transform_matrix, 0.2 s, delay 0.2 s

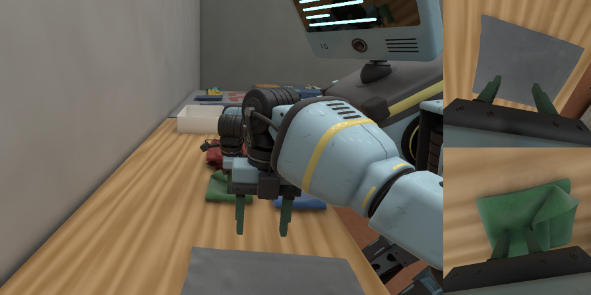R 482 -112 29, -1 -10 -100, 0 -100 10, 30. L 430 310 152, 1 -1 -100, -100 0 -1, 65. Base. Camera 493 764 441, 2 -95 -30, -100 -3 2
right matrix: 1.000 0.002 -0.014 0.482 0.001 -0.995 -0.096 -0.112 -0.014 0.096 -0.995 0.029; gripper: 0.030
left matrix: -0.002 -1.000 0.008 0.430 -1.000 0.002 -0.007 0.310 0.007 -0.008 -1.000 0.152; gripper: 0.065
base: 0.000 0.000 0.000

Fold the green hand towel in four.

right matrix: 1.000 0.001 -0.004 0.482 0.001 -0.996 -0.095 -0.123 -0.004 0.095 -0.996 0.030; gripper: 0.058
